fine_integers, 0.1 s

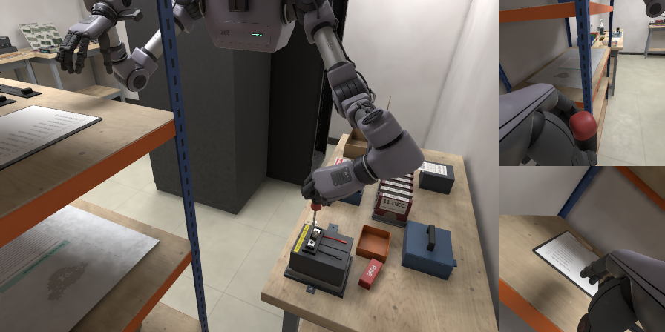R 536 -224 543, 26 -1 -97, 97 5 26, 96, tips 15 -12 123, 26 105 124, 5 106 125, -16 106 122, -40 102 103. L 492 388 294, -42 -28 -86, -53 85 -2, 25, tips 15 -26 124, 22 -66 125, 5 -65 125, -12 -43 56, -28 -40 51. Base. Camera 1144 476 755, -79 -33 -52, -39 92 0
53591,-22371,54285,20183,21274,2484,9600,1501,-1204,12307,2592,10542,12444,500,10633,12532,-1610,10618,12174,-3972,10202,10318,49230,38847,29354,7149,-25295,2187,2450,1500,-2587,12403,2214,-6573,12527,500,-6502,12510,-1180,-4316,5582,-2767,-3981,5091,0,0,0

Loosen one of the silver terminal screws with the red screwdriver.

53593,-22365,54291,20182,21274,2486,9600,1499,-1201,12307,2592,10539,12445,500,10631,12533,-1610,10615,12175,-3972,10200,10320,49221,38947,28654,7151,-25292,2186,948,2013,-6301,10888,2015,-4497,11749,500,-4659,11647,-1172,-4323,5583,-2746,-3988,5085,-9,3,1
